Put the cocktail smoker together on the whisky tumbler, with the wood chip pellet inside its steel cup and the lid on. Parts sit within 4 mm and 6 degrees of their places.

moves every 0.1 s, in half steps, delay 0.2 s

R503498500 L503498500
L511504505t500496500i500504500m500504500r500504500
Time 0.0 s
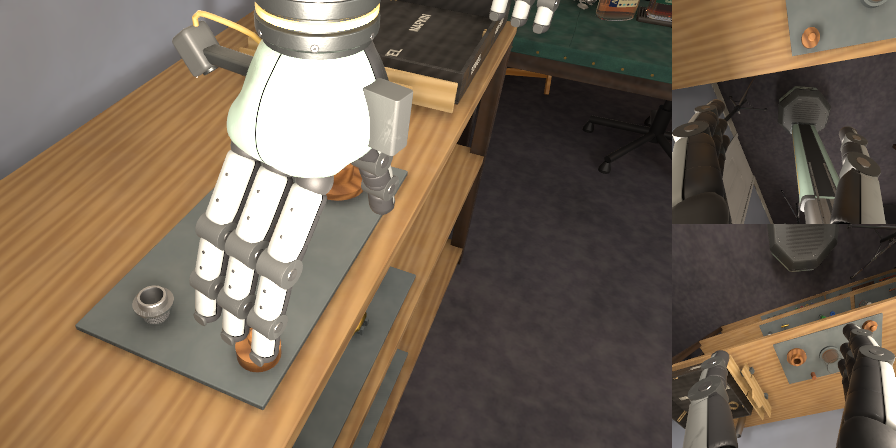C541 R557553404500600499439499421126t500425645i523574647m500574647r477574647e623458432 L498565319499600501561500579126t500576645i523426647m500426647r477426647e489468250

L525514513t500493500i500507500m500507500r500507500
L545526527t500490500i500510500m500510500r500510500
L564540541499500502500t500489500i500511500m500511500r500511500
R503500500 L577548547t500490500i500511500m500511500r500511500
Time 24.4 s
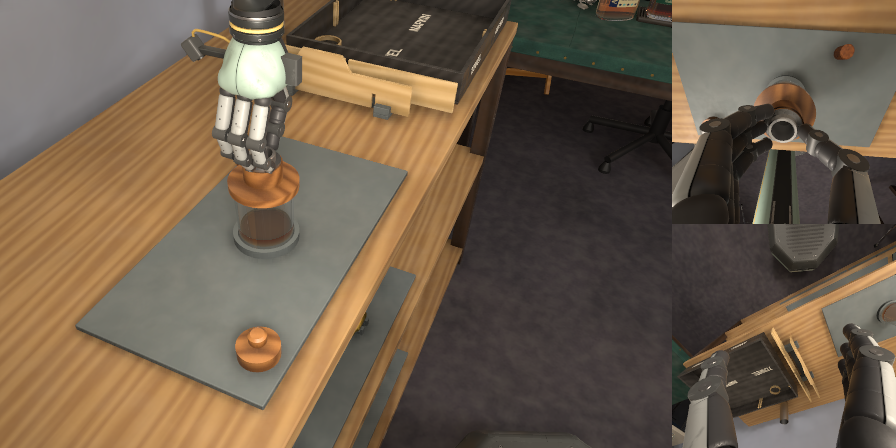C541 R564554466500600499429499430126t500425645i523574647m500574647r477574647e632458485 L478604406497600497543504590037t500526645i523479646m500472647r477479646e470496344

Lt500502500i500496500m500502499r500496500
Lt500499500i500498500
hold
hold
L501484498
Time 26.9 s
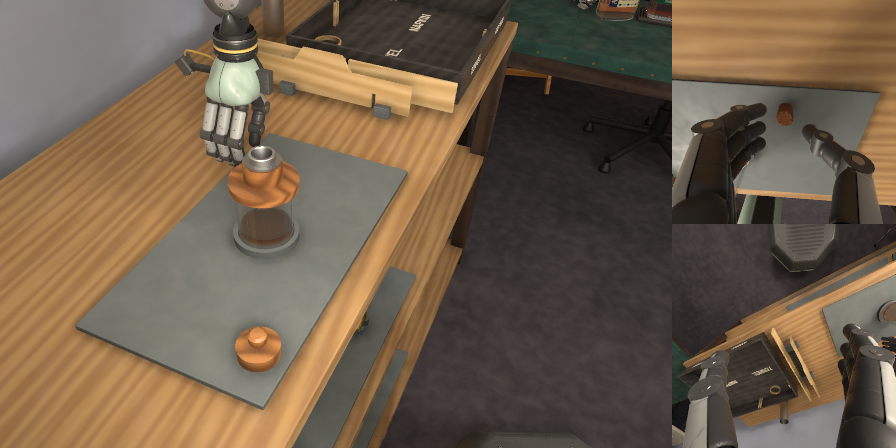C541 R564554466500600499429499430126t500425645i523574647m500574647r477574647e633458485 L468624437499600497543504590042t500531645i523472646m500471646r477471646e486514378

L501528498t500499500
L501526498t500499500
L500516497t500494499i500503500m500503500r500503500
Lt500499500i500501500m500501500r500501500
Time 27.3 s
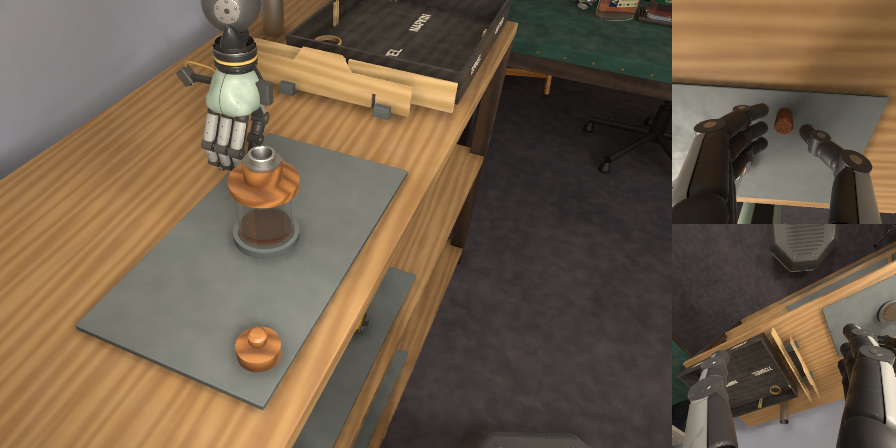C541 R564554466500600499429499430126t500425645i523574647m500574647r477574647e633458485 L467629438499600497543503590036t500527644i523474646m500473646r477474646e488517379

Lt500498500i500501500m500501500r500501500
Lt500501501m500501500
Lt500500501i500501500r500501500
Lt500496500i500504500m500505500r500505500
Lt500495500
Lt500495500i500504500m500504500
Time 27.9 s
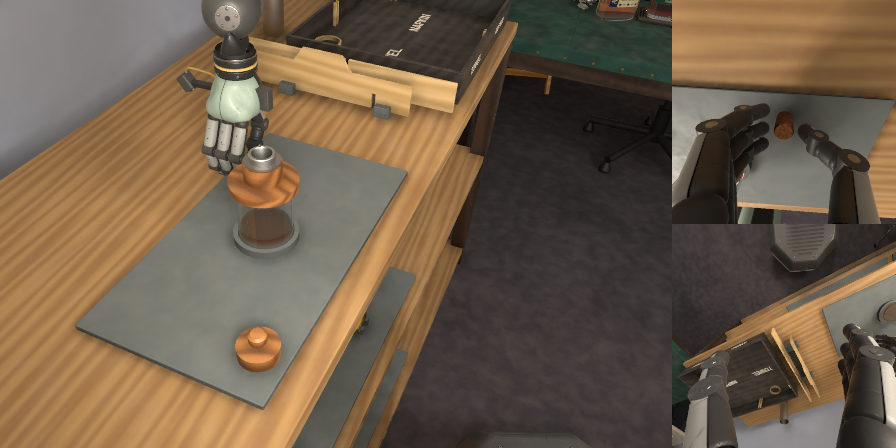C541 R564554466500600499429499430126t500425645i523574647m500574647r477574647e633458485 L467631438499600497543503590033t500525645i523475646m500475646r477475646e489519380

Lt500495500i500504500m500504500r500505500
Lt500495500i500504500m500504500
L502498497i500504500m500504500r500504500
Lt500498499i500500499m500501500r500499500
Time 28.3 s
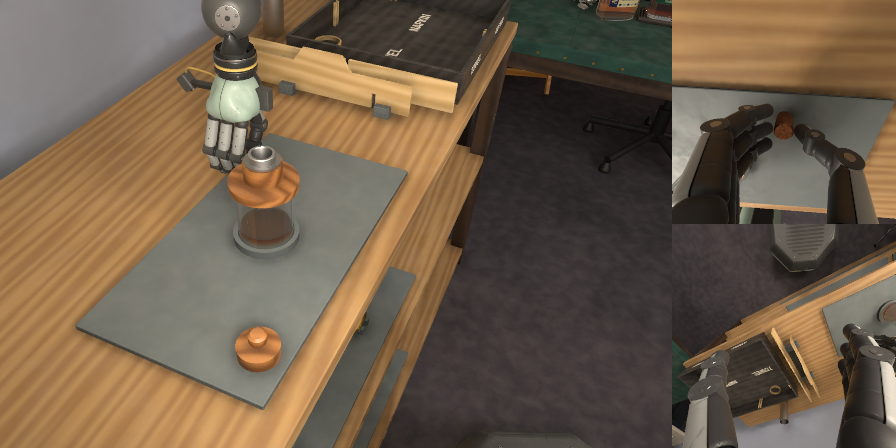C541 R564554467500600499429499430126t500425645i523574647m500574647r477574647e633458485 L467631438499600497543503590023t500521645i523480646m500480646r477480646e489519380

Lt500495498i500501499m500503499r500501499
Lt500492497i500502499m500505498r500502499
Lt500492497
Li500503500m500507498r500503500
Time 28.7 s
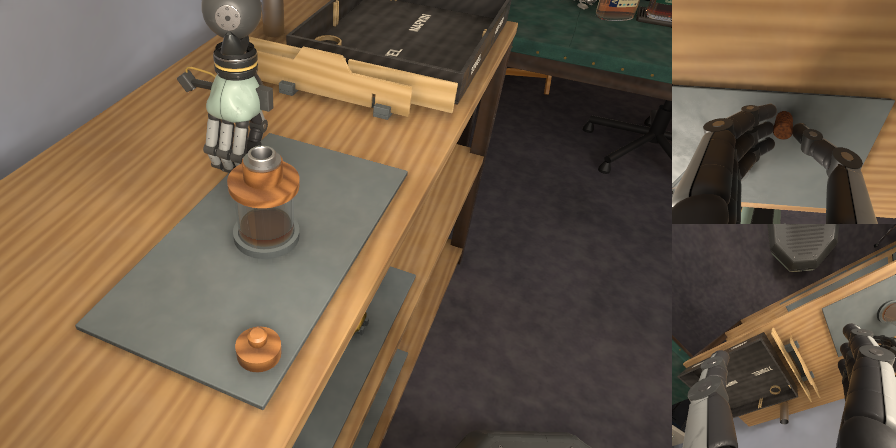C541 R564554466500600499429499430126t500425645i523574647m500574647r477574647e633458485 L467631438499600497543503590021t500519645i523483646m500481647r477483646e489519380

Lt500493498m500508498
Lt500494498i500502500r500502500
Lm500509497r500502499
L502494497t500494498m500510497
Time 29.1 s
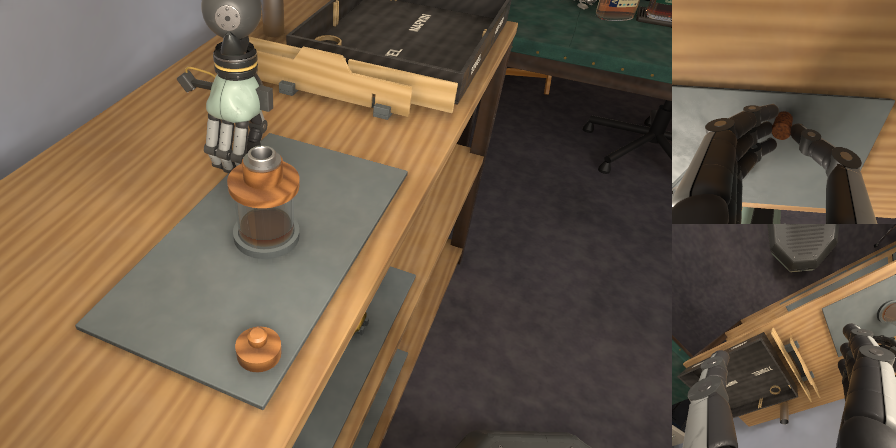C541 R564554467500600499429499430126t500425645i523574647m500574647r477574647e633458485 L467631438499600497543503590019t500516644i523485645m500480647r477485646e489519380

L502478497
L502458494
L506430482
L510408468499500502500
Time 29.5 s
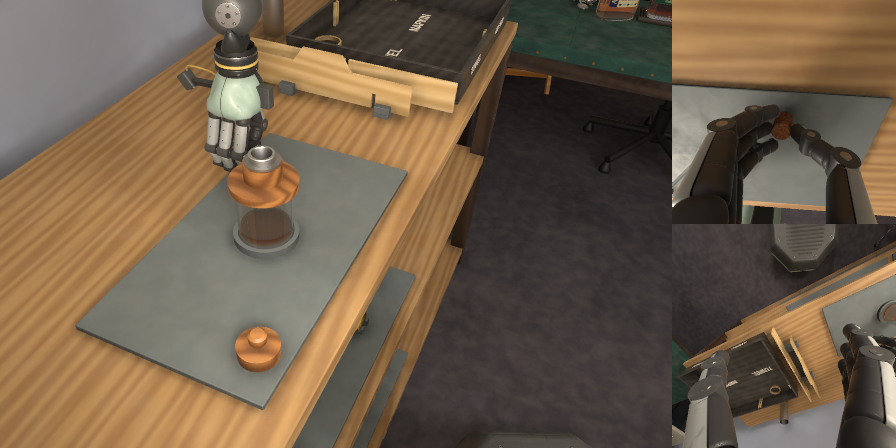C541 R564554467500600499429499430126t500425645i523574647m500574647r477574647e633458485 L467629438499600497543503590019t500516644i523486645m500480647r477487645e488517379

L515402454497500500500e464426454
L521404443
L524414436497500500500
L525422427
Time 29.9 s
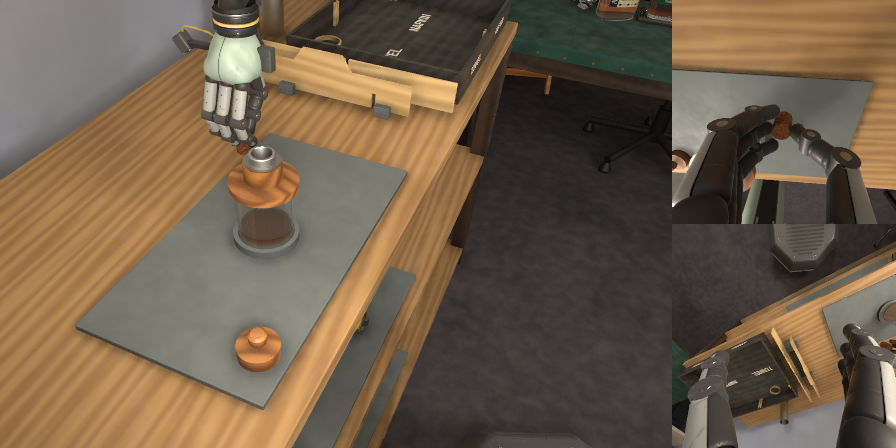C541 R564554466500600499429499430126t500425645i523574647m500574647r477574647e633458485 L469611432498600496543504590019t500516644i523486645m500480647r477487645e480503370

L528436416496500499500
L530454413t500495499
L527478428
L519496450
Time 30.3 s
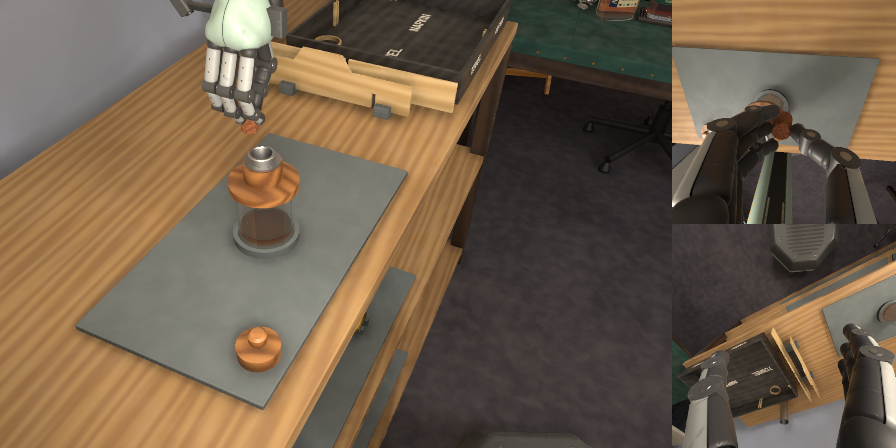C541 R564554466500600499429499430126t500425645i523574647m500574647r477574647e633458485 L474596419497600496543505590019t500516644i523486645m500480647r477487645e473491353

L510504475
L504502491
Lt500496499m500509498r500500501
Lm500508498r500499501
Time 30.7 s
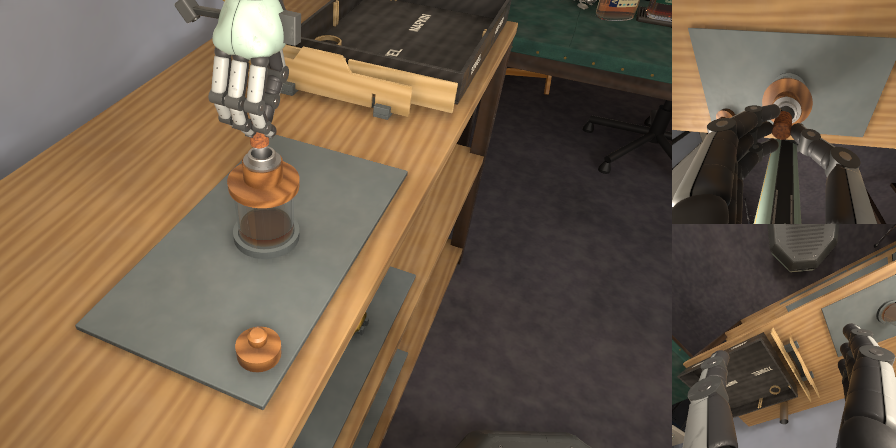C541 R564553466500600499429499430126t500425645i523574647m500574647r477574647e633458485 L478592405497600495543506590019t500516645i523486645m500480647r477487645e471490343

L503498500
L503504502499500502500t500497499i500499500m500507498
L504510505496500502500i500499501r500499500
L503512502t500498499m500506498
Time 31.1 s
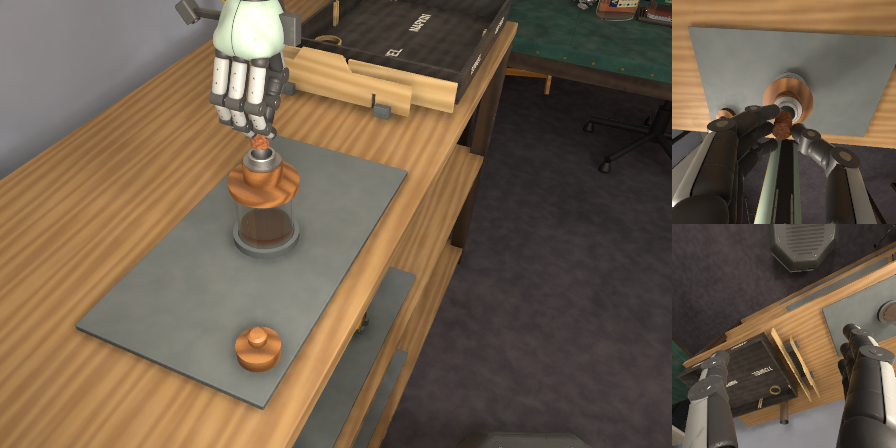C541 R564554466500600499429499430126t500425645i523574647m500574647r477574647e633458485 L479592405498600494543506590019t500517645i523486645m500480647r477487646e471490343

L502512501499500502500
L501514498i500499500r500499500
L502516497m500506498
L502520497t500496499
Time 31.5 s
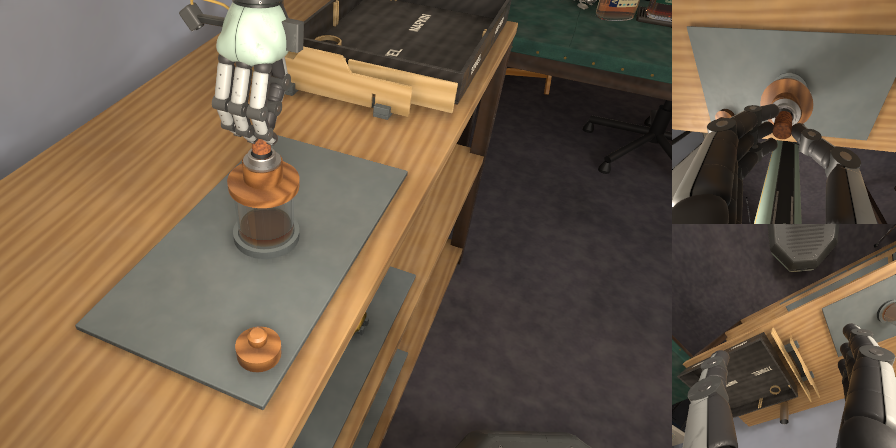C541 R564554467500600499429499430126t500425645i523574647m500574647r477574647e632458485 L479595406496600492543509590019t500518645i523485646m500480647r477486646e471492346

L501520498t500495499i500501500m500507498
L502514501t500494498r500501500
L503508500
L501504498t500495498
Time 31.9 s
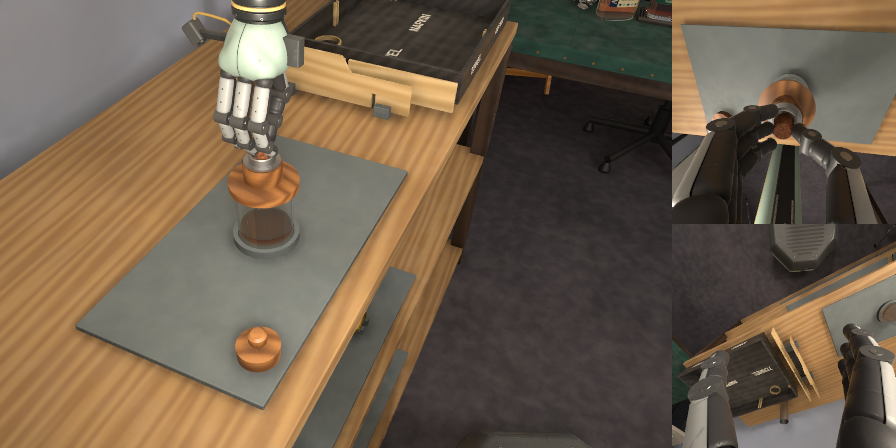C541 R564554466500600499429499430126t500425645i523574647m500574647r477574647e633458485 L479600406496600492543509590019t500518645i523485646m500481647r477485646e471494347

Lt500496499m500506498
hold
L504498498t500497499
Lt500498499m500505499
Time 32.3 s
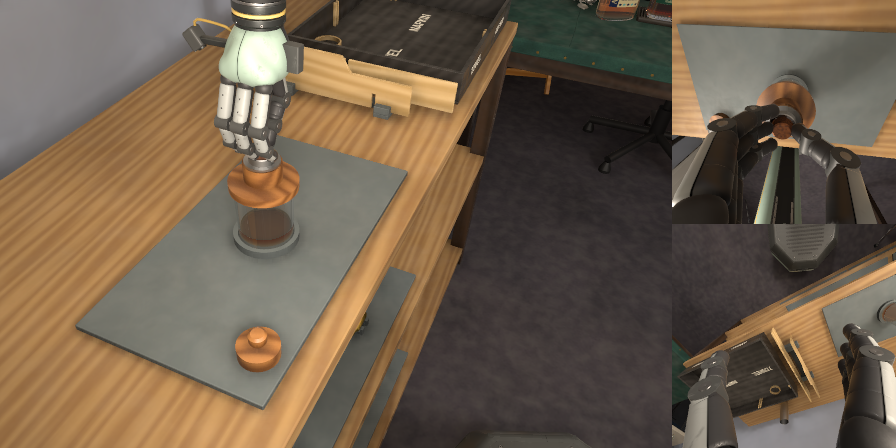C541 R564554466500600499429499430126t500425645i523574647m500574647r477574647e633458485 L479601406496600492543509590019t500517645i523486646m500481647r477486646e471495348

L501498498t500499500m500501500
Lt500500499m500499500
Lt500501500i500499500r500499500
Li500498500m500499500r500498500
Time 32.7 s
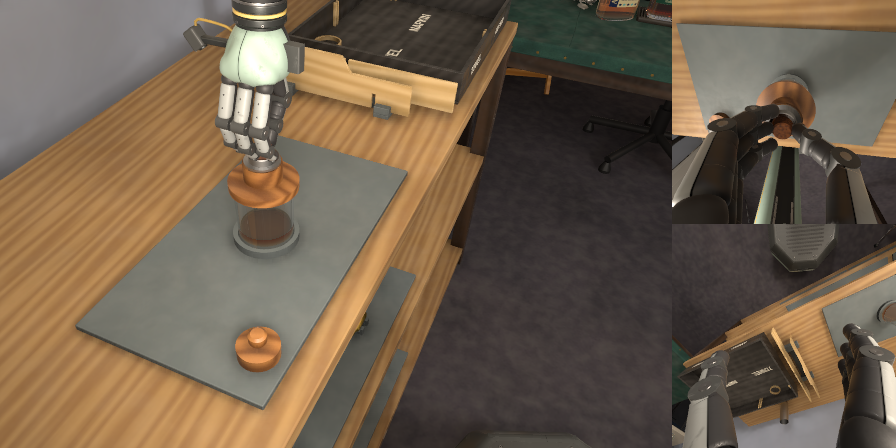C541 R564554466500600499429499430126t500425645i523574647m500574647r477574647e633458485 L479601406496600492543509590020t500518645i523486646m500480647r477486646e471495348

Lt500502500m500499500
Lt500504500i500496500m500497500r500496500
Lt500508500i500493500m500494499r500493500
Lt500506500i500493501m500496500r500493501
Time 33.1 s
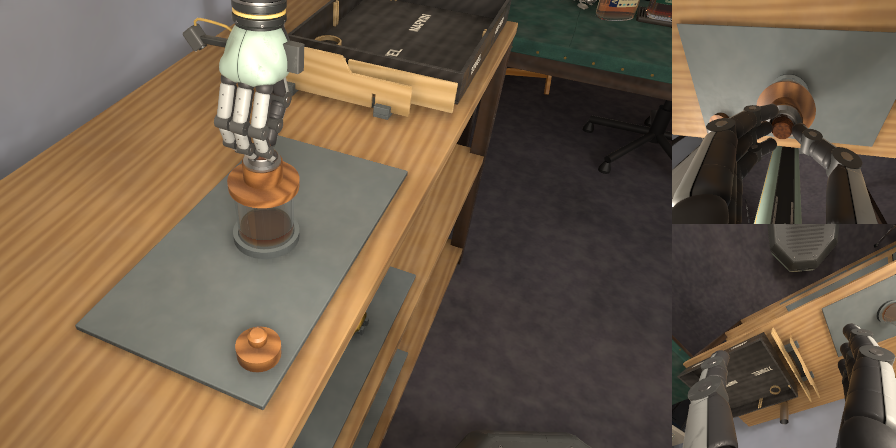C541 R564554466500600499429499430126t500425645i523574647m500574647r477574647e633458485 L479601406496600492543509590022t500519645i523484646m500479647r477485646e471495348

Lm500498500r500494501
Lm500501500
Li500498500
hold
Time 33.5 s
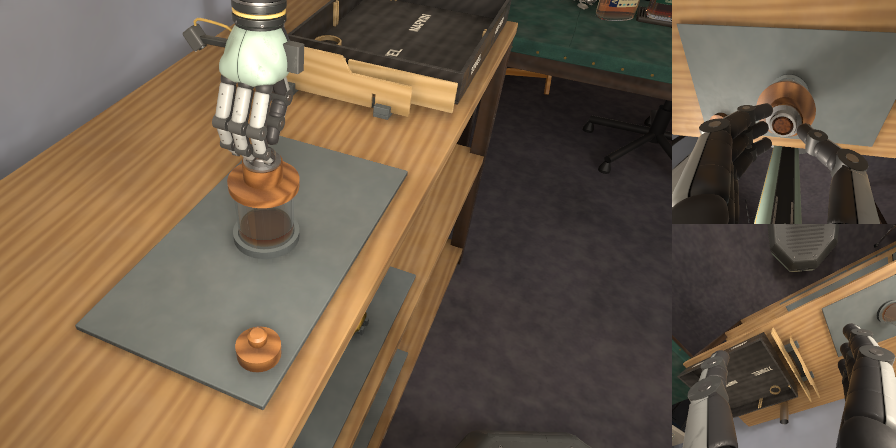C541 R564554466500600499429499430126t500425645i523574647m500574647r477574647e633458485 L479601406496600492543509590033t500525645i523478646m500474647r477479646e471495348

Lm500501500r500499500
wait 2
L503486492t500503500i500497500m500497500r500497500
L503476482t500504500i500496500r500496500
L502480452503500500500t500504500
L503490424m500498500e487490425
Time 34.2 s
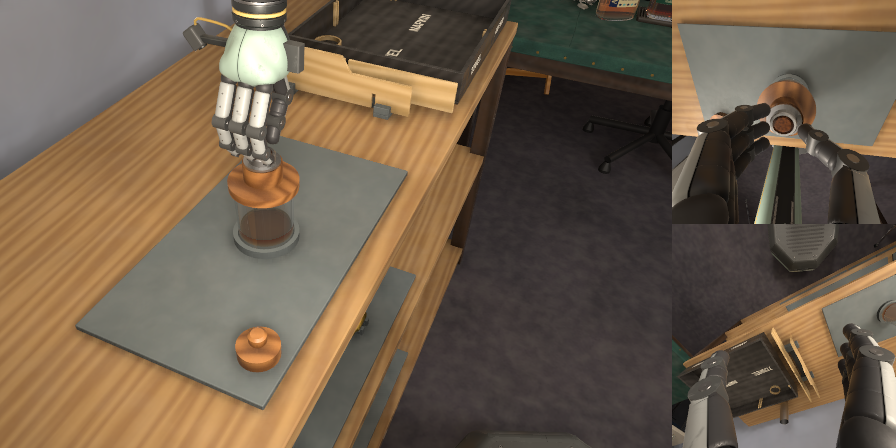C541 R564554466500600499429499430126t500425645i523574647m500574647r477574647e633458485 L479600405496600492543509590033t500526645i523476647m500475647r477476647e471494347

L502506404e490498417
L503520396501500498500e493508407
L505532400502500497500
L505542400
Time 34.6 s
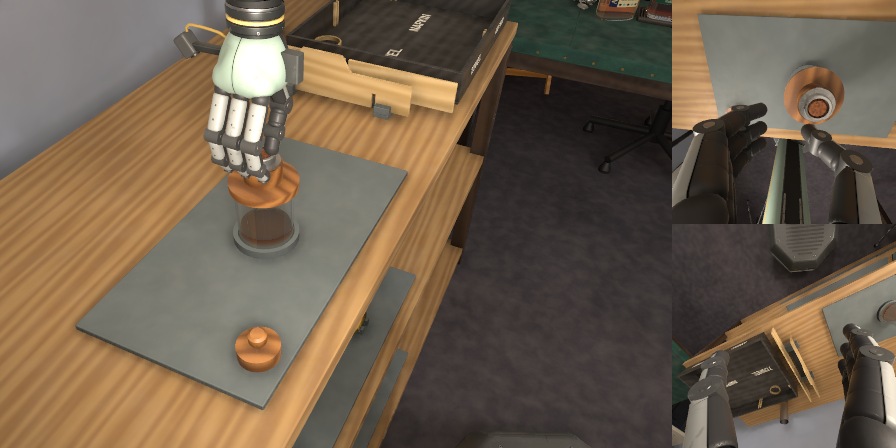C541 R564553467500600499429499430126t500425645i523574647m500574647r477574647e633458485 L479598394496600494543507590039t500529645i523472647m500472647r477472647e469493332

L505550407503500500500
L505556413e515542413
L506564416501500498500e518546422
L505566427501500498500e519540440
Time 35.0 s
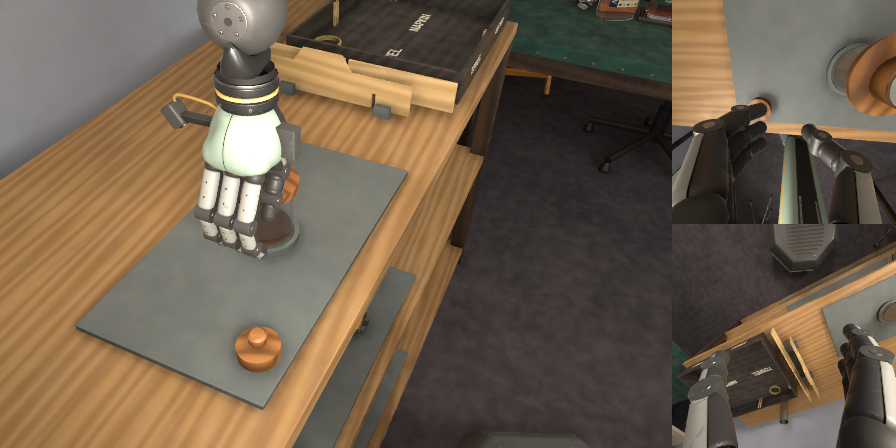C541 R563554466500600499429499430126t500425645i523574647m500574647r477574647e632458485 L480607370498600496543505590040t500530645i523472647m500472647r477472647e470498311

L503554448503500500500e516528457
L502538467e511522474
L500516486e505510493
hold
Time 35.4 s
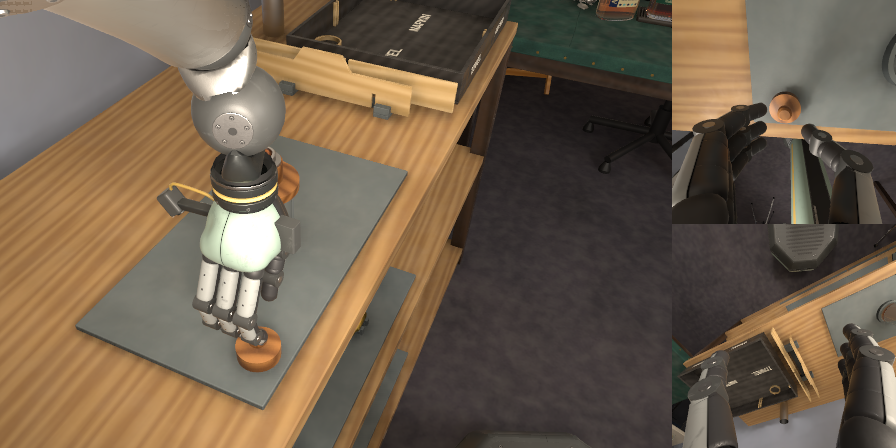C541 R563553466500600499429499430126t500425645i523574647m500574647r477574647e632458485 L480622354499600497543503590040t500530645i523472647m500472647r477472647e474506296

hold
hold
L503498500
hold
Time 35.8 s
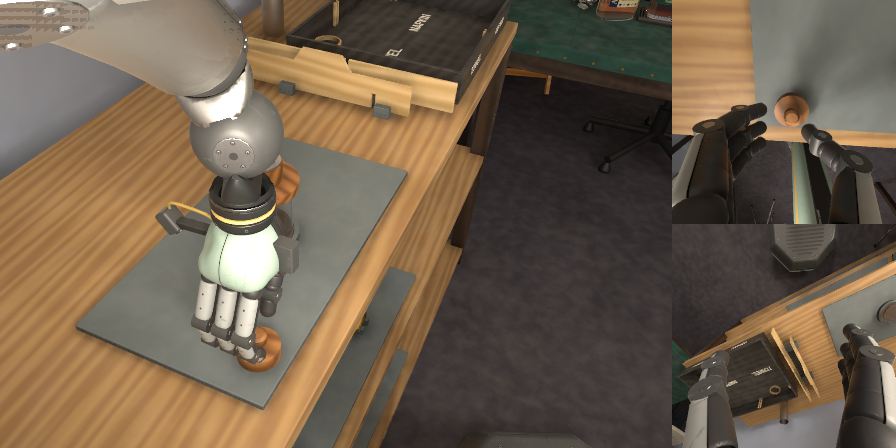C541 R563554466500600499429499430126t500425645i523574647m500574647r477574647e632458485 L480624352499600497543503590040t500530645i523472647m500472647r477472647e475508295

hold
L503498502
hold
hold
hold
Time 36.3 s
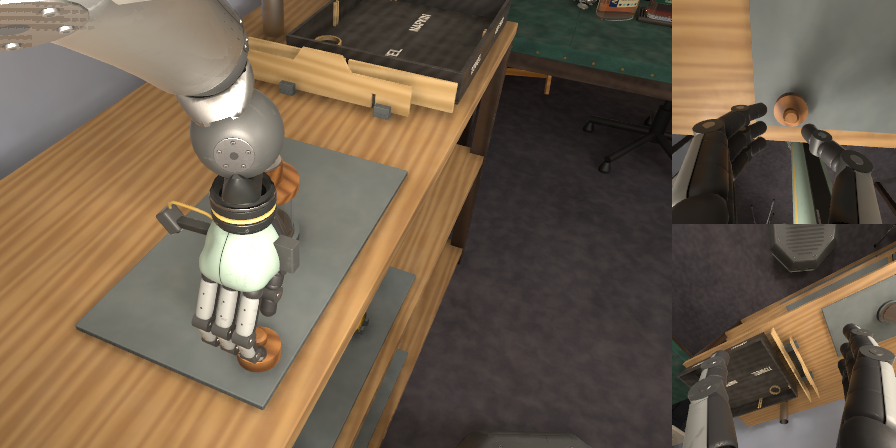C541 R563553466500600499429499430126t500425645i523574647m500574647r477574647e632458485 L480624353499600497543503590040t500530645i523472647m500472647r477472647e475508295

L504500505t500497500i500503500m500504500r500503500
L502506511t500496499i500502499m500502499r500502499
L502520511t500498500i500502500m500502500r500501500
L503532507t500498500m500501500r500501500
L503530502t500496499i500502500m500503500r500502500
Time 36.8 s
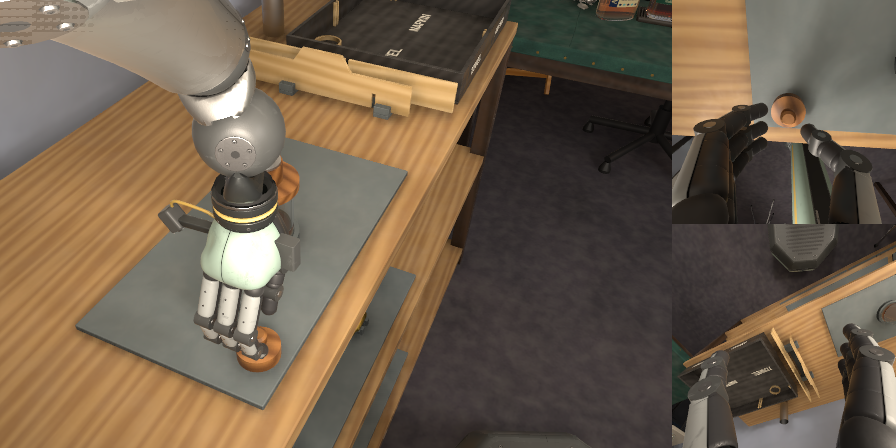C541 R563553466500600499429499430126t500425645i523574647m500574647r477574647e632458485 L480625354499600497543503590036t500528645i523474647m500474647r477474647e474508297

L503522500t500499500i500501500m500501500r500500501
L501510498i500501500r500501500
hold
L502498501
